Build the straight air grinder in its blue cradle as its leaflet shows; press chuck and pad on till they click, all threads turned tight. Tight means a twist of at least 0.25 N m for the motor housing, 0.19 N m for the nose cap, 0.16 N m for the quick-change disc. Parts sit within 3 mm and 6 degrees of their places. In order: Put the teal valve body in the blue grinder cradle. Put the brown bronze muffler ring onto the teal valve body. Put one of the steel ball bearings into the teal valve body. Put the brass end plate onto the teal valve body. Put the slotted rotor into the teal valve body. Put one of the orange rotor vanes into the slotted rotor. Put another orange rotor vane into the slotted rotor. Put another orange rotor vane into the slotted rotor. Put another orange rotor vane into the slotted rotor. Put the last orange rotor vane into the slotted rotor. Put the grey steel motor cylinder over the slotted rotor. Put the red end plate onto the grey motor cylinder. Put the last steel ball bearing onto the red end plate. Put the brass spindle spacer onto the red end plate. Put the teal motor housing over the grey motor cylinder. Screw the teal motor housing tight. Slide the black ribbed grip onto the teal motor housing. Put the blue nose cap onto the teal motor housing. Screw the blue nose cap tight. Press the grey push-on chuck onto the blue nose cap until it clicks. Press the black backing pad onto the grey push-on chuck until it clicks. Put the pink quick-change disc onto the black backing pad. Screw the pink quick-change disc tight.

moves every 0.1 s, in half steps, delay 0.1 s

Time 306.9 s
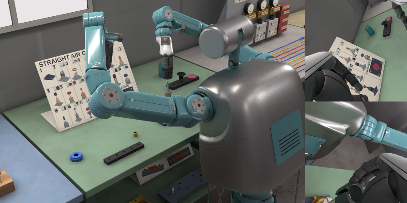C529 R513661608501600501515501401037t515521624i524573625m507574625e566640654 L456643584499600500492500400003t515466624i516440626m506456574e463640507

R500514494500462500500e483484470
R500504500
hold
hold
R500500500500500500500
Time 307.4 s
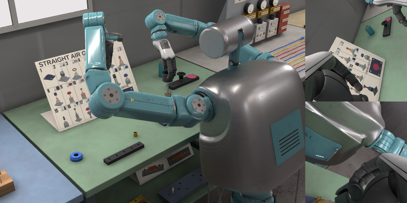C529 R514663607500600501532501405037t515521624i524573625m507574625e564638651 L456643585499600500492500400003t515466624i516440626m506456574e463640507

R500506500
R498516499e501506504
R496530499498500501500e507502508
R496548501e510502514
R499558502e511504516
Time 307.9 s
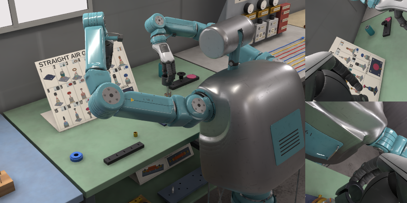C529 R513669607500600500532500405037t515521624i524573625m507574625e565639652 L456643585499600500492500400003t515466624i516440626m506456574e463640507

R500560500t503520495m499490497e507518517
R500544500e504520513
R500520500e502510506
hold
R500498500
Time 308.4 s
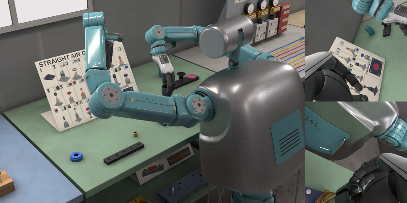C529 R513679607500600500532500405037t516521624i524573625m506573625e566642655 L456643584499600500492500400003t515466624i516440626m506456574e463640507

hold
hold
R502500501501498502500
R504502505501496502500
R504504505t501521495i498489498m500490497
R502506501
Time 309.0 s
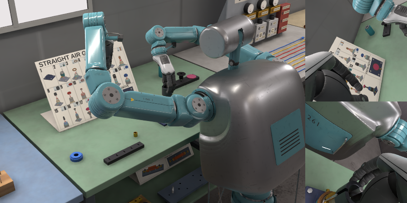C529 R513679608499600500534500406037t516521624i524573625m506573625e566642655 L456643585499600500492500400003t515466624i516440626m506456574e463640507

R500510500
R500510500
R500510500
R500510500
R500510500
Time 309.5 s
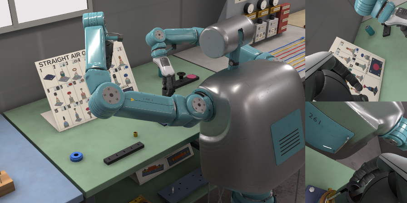C529 R513682608499600500534500406037t516521624i524573626m506574625e566644656 L456643585499600500492500400003t515466624i516440626m506456574e463640507

R500510500
R500510500
R500510500
R500510500
R500510500
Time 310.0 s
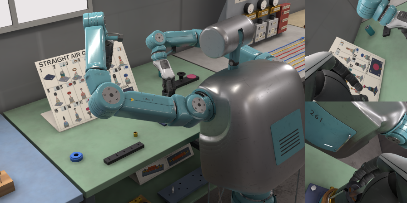C529 R513685608499600500534500406037t516521624i524573626m506574625e566646657 L456643585499600500492500400003t515466624i516440626m506456574e463640507

R500510500
R502510499
R502510499t500520495
R500510500e502498501
hold
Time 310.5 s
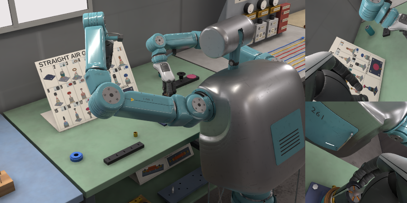C529 R514688608499600500534500406037t515521624i524572626m506574625e566647657 L456643585499600500492500400003t515466624i516440626m506456574e463640507

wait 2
Rt501515497i499492498m500493498
Rt500505499i500497499m500497499
Rt500499500i500501500m500501500
Rt500499500i500501500m500501500
Rt500499500i500502500m500502500
R500496500t500498500i500502500m500502500
R500478500t500494500i500506500m500506500
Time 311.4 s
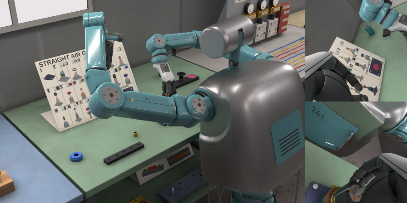C529 R513688608499600500534500406042t515519624i524575625m506576625e566646657 L456643585499600500492500400003t515466624i516440626m506456574e463640507

R500458500
R500438500m500503500
R500428500m501500500e501462483
R500432500e501460481
R500444500
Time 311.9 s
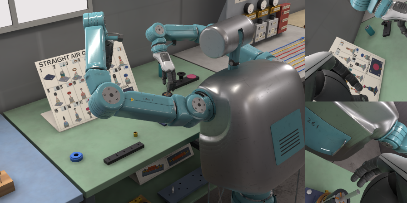C529 R513673608499600500534500406052t515513624i524580625m506581625e566639654 L456643585499600500492500400003t515466624i516440626m506456574e463640507

R500468500
hold
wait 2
Ri499501500m500499500
Rt501494501i498508501m499489495
Rt501485501i495516501m498474481
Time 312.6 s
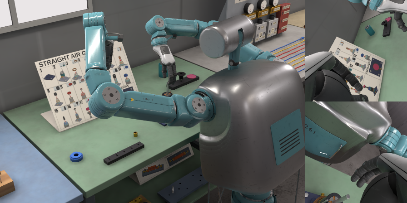C529 R513669608499600500534500406053t515512625i523583626m506577624e566637653 L456643585499600500492500400003t515466624i516440626m506456574e463640507

Rt500479499i494521499m499468462
Rt500481497i494516497m501477458
Ri496509497m501490471
Rt500495499
Ri499503499m500499495
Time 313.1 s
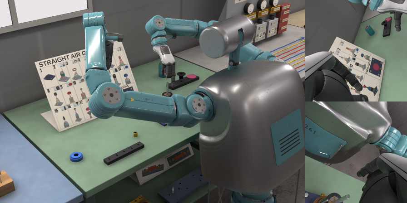C529 R513669608499600500534500406070t515488623i516602625m506544576e566637653 L456643585499600500492500400003t515466624i516440626m506456574e463640507

hold
hold
hold
R522500512501494498500t500501500i499499500
R550500527501486496500t500506501i499494501
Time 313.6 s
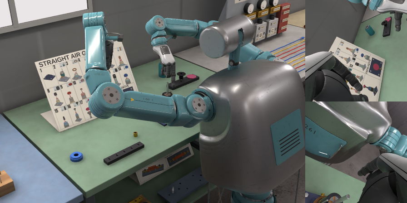C529 R515669609500600501535500406071t515488623i515605624m506543574e567637654 L456643584499600500492500400003t515466624i516440626m506456574e463640507

R580506545501482496500t500511501i500489501e552504558
R603516559503480495500t500514500i500486498e571506571
R613520565502480493500t500513496i500487493e584512573
R615522566502482493500t500512489i500487485e584520567
R617524564502482493500t501512486i501491489e588522560
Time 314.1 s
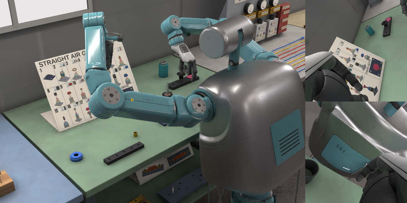C529 R541673624503600503550501414040t515508620i515583617m506543574e585640671 L456643585499600500492500400003t515466624i516440626m506456574e463640507

R617526564502482493500t501510497i501495500m500500499e592524552
R615528566504482493500t499500498i500500498m500501500e596526545
R615528566505482494500t500501497i500500499e598526536
R615528564503482495500t500508494i501492496m500500498e605530530
R615528564502482493500t500499497i500500497m500500501e606530521
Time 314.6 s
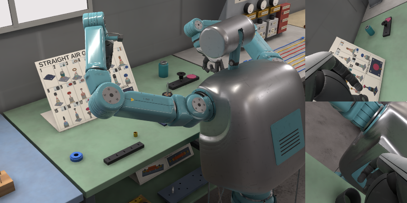C529 R571680641506600506563501423029t516517611i516577612m506544573e611647682 L456643585499600500492500400003t515466624i516440626m506456574e463640507

R613530565504482493500t500499500i500500499m500499500e613512509
R613532565505482494500t500504499i500496498m500500498e619488492
R615534564505482494500t500498501i500501500m500500501e625466478
R610536562505480494500t500503499i500497498m500500499e616456462
R592536550505480494500t500496497i500504498m500500502e589464463
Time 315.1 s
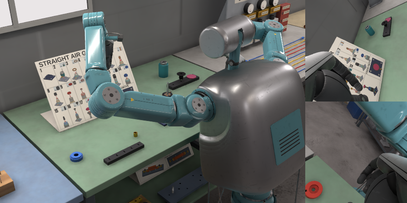C529 R600688658509599511575500434027t516518610i516575609m506543573e642643679 L456643585499600500492500400003t515466624i516440626m506456574e463640507

R567534537505482494500e557482473
R535520521503488497500e527492486
Ri500502500e509496495
R501500502
hold
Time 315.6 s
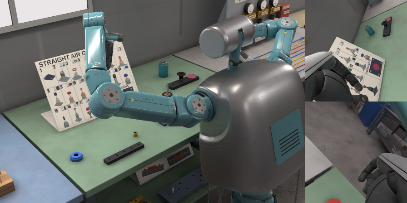C529 R609693663510599514581500441031t516515607i516578607m506544574e651641676 L456643585499600500492500400003t515466624i516440626m506456574e463640507

hold
R499524502502496499500
R499552504502492499500
R499572504500492500500
R499578504500494500500
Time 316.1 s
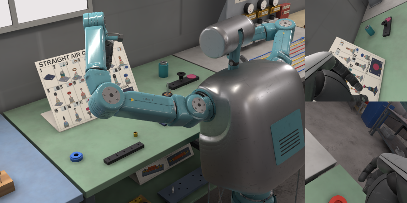C529 R609702664510598515583500444031t516515607i516579607m506544574e649644677 L456643585499600500492500400003t515466624i516440626m506456574e463640507

R501574502500496500500e486522510
R501564502500496500500e488514510
R500548500
R500532500
R500516500
